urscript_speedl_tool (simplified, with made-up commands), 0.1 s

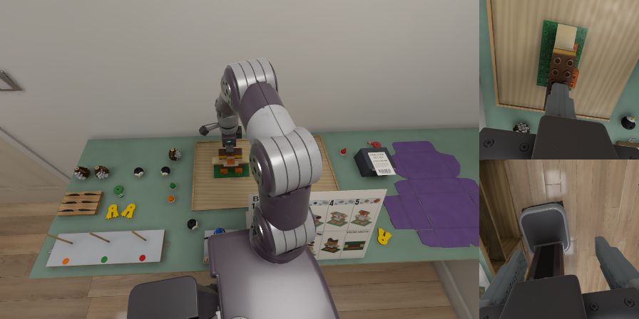R 388 627 -178, 0 100 0, 16 0 -99, 94. L -38 699 508, 0 100 1, 5 1 -100, 0. Base. Head 81 57. Camera 866, 0 84 55, 100 0 0

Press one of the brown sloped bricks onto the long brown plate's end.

right: speedl(in_tool([0.000, 0.000, 0.000, 0.00, 0.00, 0.00]), a=5)
right: rq_move(0)
left: speedl(in_tool([0.000, 0.000, 0.000, 0.00, 0.00, 0.00]), a=5)
left: rq_move(255)
set_base([0.000, 0.000, 0.00])
set_head([0.00, 0.00])
